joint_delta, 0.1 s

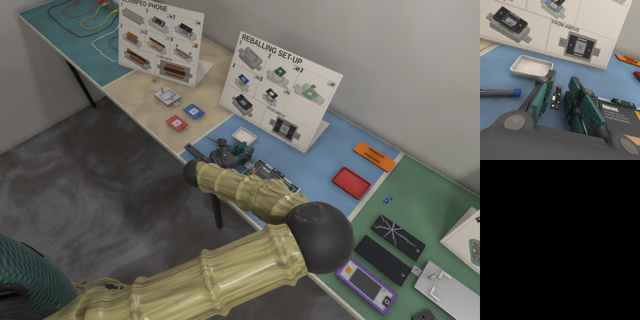R joints 110 47 43 123 15 77 122, 787 -284 31, 87 -28 -40, -31 -95 0, 26. Torso joints 546. Base. Camera 218 -550 856, 52 26 -81, 44 -90 -1

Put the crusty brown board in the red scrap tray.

R520507507509525498488503 B500500500
